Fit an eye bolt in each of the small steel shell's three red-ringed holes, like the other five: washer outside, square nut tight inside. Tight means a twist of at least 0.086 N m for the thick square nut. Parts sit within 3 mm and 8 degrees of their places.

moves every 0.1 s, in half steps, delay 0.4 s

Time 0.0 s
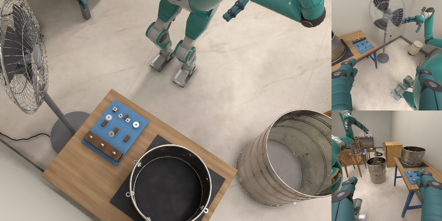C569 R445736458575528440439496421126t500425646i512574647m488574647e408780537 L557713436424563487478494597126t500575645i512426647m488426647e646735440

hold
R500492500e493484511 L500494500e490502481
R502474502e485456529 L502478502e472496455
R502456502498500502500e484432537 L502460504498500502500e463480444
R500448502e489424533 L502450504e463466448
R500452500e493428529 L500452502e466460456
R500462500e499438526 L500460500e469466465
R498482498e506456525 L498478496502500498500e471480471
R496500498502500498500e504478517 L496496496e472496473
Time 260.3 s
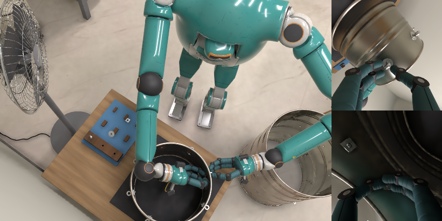C569 R548778293591541495470574560002t500489630i512500627m488515631e495749370 L552775299402500478515429431016t500518645i512482647m488487645e666744349

hold
L500500498522500506500
L500498498563500514500
L500498496594500521500
L500500496604498524500
L502502496604498524500e490470483
L502500496602500524500
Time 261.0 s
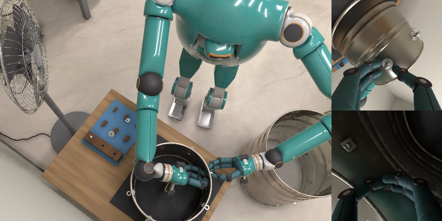C569 R548778293591541495470574560002t500489630i512500627m488515631e495749370 L552775299402499478517439423022t500520646i512481647m488481646e666742348

L503500494604500524500
L500502496604498524500
L500504496604498524500
L500504498604500526500e487480487
L500504498604500524500
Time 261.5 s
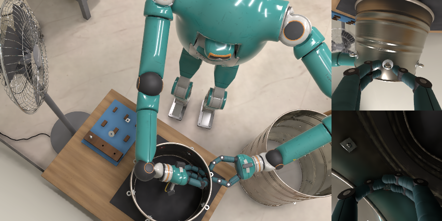C569 R548778293591541495470574560002t500489630i512500627m488515631e495749370 L553775298402500479520532407022t500520646i512481647m488481646e663735344

L500502498604498524500
L502502498604498524500
L500506500604500524500e487484491
L498504500602500524500t500495500i500505500m500504501
L500504502602498524500
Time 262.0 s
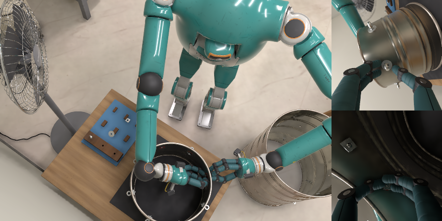C569 R548778293591541495470574560002t500489630i512500627m488515631e495750370 L553776297402500479507594467022t500520646i512481647m488481646e661731342

L502504502580498520500t500495500i500505500m500504500e491490493
L500500500539500510500t500495500i500505500m500506500
Lt500495500i500505500m500506500
Lt500495500i500505500
L500500500500500500500t500495500i500506500m500506500
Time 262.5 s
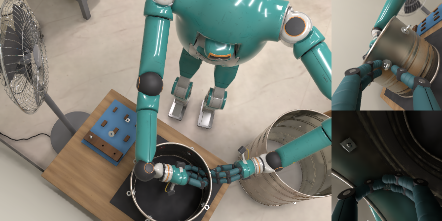C569 R548778293591541495470574560002t500489630i512500627m488515631e495749370 L553777297402500478486575565015t500516646i512484647m488484647e657727339

Rt500509494i500499500m500487493 L500500500t500500499i500506500m500506500
L500500500476500496500t500501500i500506500m500506500
L500498498435500486500t500493497i500504498m500505498
L500498498408500477500t500485494i500509495m500508495
L500500500398500474500t500485493i500509494m500507495
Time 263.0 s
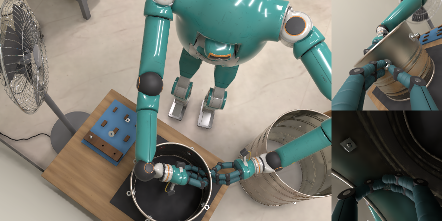C569 R548778293591541495470574560002t500489630i512500627m488515631e495749370 L553777297402500479484567572002t500511646i512491647m488491647e657726339

L500498500396502476500t500486493i500514493m500507496e507510507
L502498500396502476500t500487493i500517491m500507496
L500498502396502476500t500485492i500519490m500508496
L502498502396500474500t500483490i500521489m500509495
L502498504396500474500t500480488i500522488m500511494e513514509
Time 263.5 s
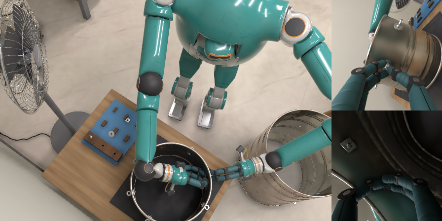C569 R548779293591541495470574560002t500489630i512499627m488515632e495749370 L552777297402500478497599511000t500505644i512491647m488500643e659730341

L502498504396500474500
L501500506396500476500t500479488i500523488m500511494
L501500506396502476500
L501500506396502474500e511518513
L501500506396500476500
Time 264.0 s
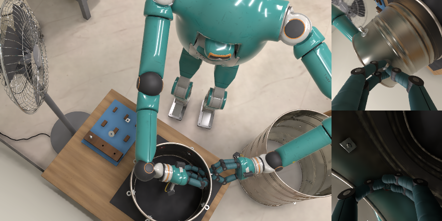C569 R548779293591541495470574560002t500489630i512499627m488515631e495750370 L552775297402500479516563424000t500506644i512492646m488502642e662734343

L499500508396500476500
L499502508396500476500e510526517
L499502508419500482500
L501500506461500492500
L502500504
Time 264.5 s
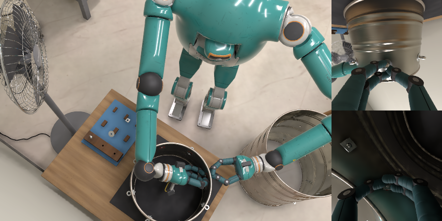C569 R548778293591541495470574560002t500488631i512499627m488515631e495750370 L552775298402500479521479404000t500506644i512493646m488502642e664739346

hold
hold
Lt500489494i500512494m500505497
Lt500499500i500501500m500501500
Lt500501500i500498500m500499500
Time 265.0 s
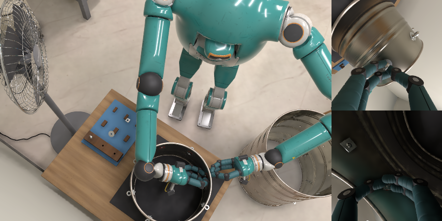C569 R548778293591541495470574560002t500488631i512499627m488515631e495750370 L552775299402500478515429432000t500506644i512493647m488502642e666743349

Lt500502500i500497500m500497500
L500502502500500500500t500503500i500496500m500496500
Lt500508500i500492500m500489501
L500500500t500510500i500491500m500484503
Lt500509500m500485503
Lm500489502
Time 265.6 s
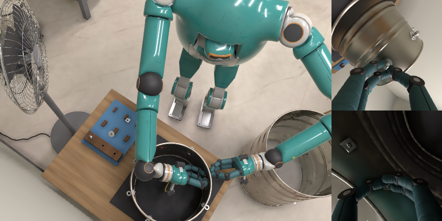C569 R548778293591541495470574560002t500488631i512499627m488515631e495750370 L552775299402500478516429432000t500509645i512490647m488500643e666743349

Li500498500m500494501
Lm500497501
hold
L500500498523500506500
L502500498565500516500
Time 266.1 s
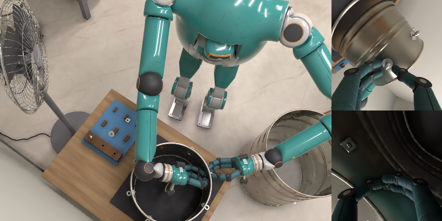C569 R548778293591541495470574560002t500488631i512499627m488515631e495750370 L552775299402500478515429432020t500520645i512481647m488483646e666743349

L502498496592500521500
L500498496602500524500
L500500496604498524500e490470483
L502502496604498524500
L502502496602500524500
L502502496604500524500
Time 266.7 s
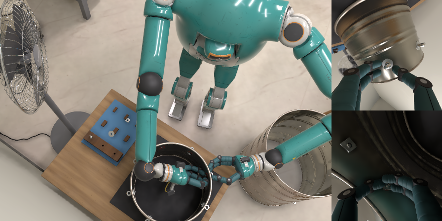C569 R548778293591541495470574560002t500488631i512499627m488515631e495750370 L552775299402500479521473406022t500520645i512481647m488481647e665739347

L500502496604498524500e487478487
L500504498602498524500
L500504498602500526500
L500504498604500526500
L500502498604500524500e487482489
